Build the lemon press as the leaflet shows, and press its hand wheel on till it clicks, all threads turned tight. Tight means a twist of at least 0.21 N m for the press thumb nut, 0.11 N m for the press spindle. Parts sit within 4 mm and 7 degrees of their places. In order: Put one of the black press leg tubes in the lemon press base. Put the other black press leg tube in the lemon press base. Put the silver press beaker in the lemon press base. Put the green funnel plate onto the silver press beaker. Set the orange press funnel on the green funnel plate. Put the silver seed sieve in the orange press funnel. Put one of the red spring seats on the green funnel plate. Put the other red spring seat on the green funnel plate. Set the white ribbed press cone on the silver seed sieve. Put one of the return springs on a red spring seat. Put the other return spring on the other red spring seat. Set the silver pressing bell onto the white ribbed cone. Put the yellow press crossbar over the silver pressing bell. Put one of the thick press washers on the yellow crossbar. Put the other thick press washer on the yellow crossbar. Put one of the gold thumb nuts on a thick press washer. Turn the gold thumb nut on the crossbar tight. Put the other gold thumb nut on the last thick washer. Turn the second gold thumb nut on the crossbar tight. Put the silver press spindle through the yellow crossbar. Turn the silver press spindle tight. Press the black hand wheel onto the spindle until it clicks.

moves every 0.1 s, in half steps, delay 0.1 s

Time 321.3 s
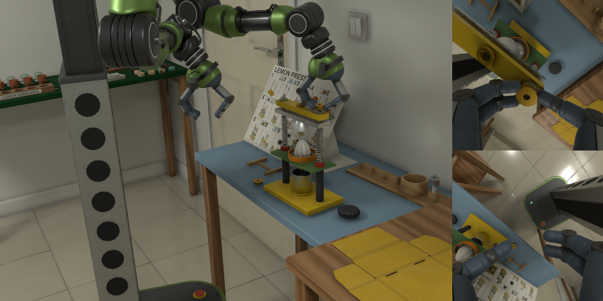C521 R478605595500600500402500521042t500470630i512529631m488529631e448537515 L552603593487599507589515457021t500520629i512482630m488483630e475542649

L497498503500464500500t500503500i500497500m500497500
L497498503500432500500t500504499i500496499m500496499
L497498503500396500500i500497500
L496498501500370500500m500498500
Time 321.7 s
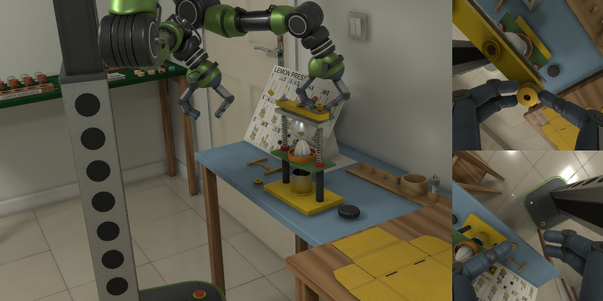C521 R478605595500600500402500521042t500470630i512529631m488529631e448537515 L552603593485599504596515478028t500524629i512479630m488480630e475542649

L498498501500356500500i500498500m500498500
L499498498500350500500t500499500m500498500
L500498500501348497500i500499500
L501498502502348499500
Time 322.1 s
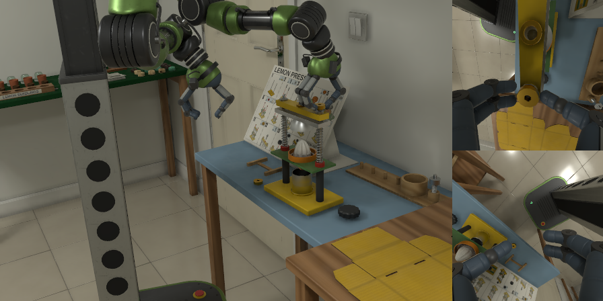C521 R478605595500600500402500521042t500470630i512529631m488529631e448537515 L552603593486599491584517552031t500525629i512477630m488478630e478538644

L499498503502348499500
L499496503502348499500
L499496504502348499500
L499496504502348499500t500501500
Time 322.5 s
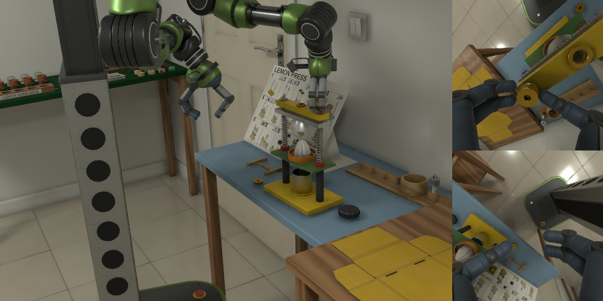C521 R478605595500600500402500521042t500470630i512529631m488529631e448537515 L552603592497599484517516597030t500524629i512477630m488477630e484531639

L499496504503348501500
L497496503503348501500
L497496503501348502500
L497498505501348502500
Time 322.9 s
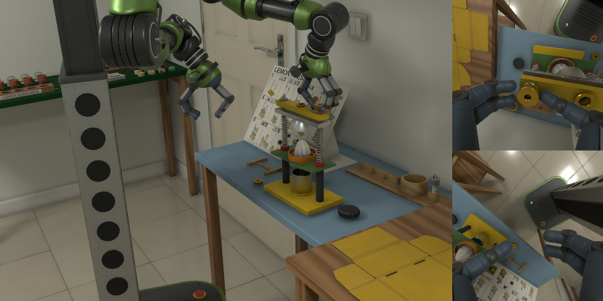C521 R478605595500600500402500521042t500470630i512529631m488529631e448537515 L552603592510599488439516577031t500525629i512477630m488477630e491523636

L496498506501346502500
L496498506501346502500
L495498504501348502500
L497496503498348501500
